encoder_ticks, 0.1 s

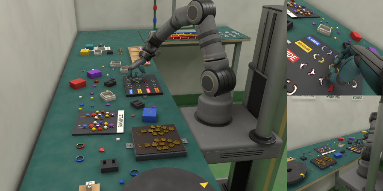R joints 67 21 5 107 45 63 -86, 339 -261 14, -3 34 -94, 100 10 0, 5, tips 15 25 91, 15 50 92, 6 37 56. Torso joints 394. Base. Camera 454 860 504, -12 -89 -45, -99 13 0
2812,2283,2110,3264,2562,2765,1070,5,15,25,91,15,50,92,6,37,56,394,0,0,2048

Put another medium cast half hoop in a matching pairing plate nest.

2811,2284,2111,3271,2568,2754,1069,2,15,28,90,15,47,90,6,37,56,394,0,0,2048
